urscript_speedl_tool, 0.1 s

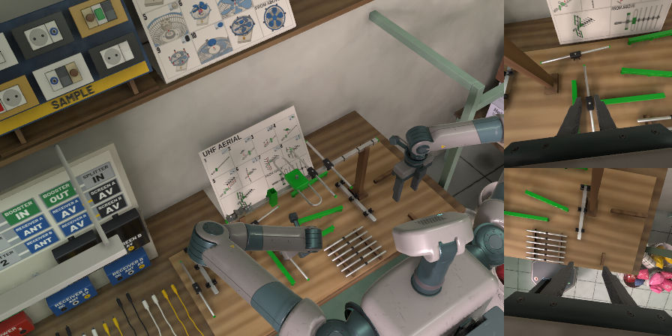R 427 1438 1064, -1 100 1, 84 0 54, 70. L 19 1584 949, -27 87 42, 83 0 55, 30. Base. Camera 1666, -5 77 64, 100 6 0

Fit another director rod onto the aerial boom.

speedl(in_tool([0.000, 0.000, 0.000, 0.00, 0.00, 0.00]), a=5) # right
rq_move(116) # right
speedl(in_tool([-0.020, 0.002, 0.050, 0.00, 0.00, 0.00]), a=5) # left
rq_move(195) # left
set_base([0.000, 0.000, 0.00])
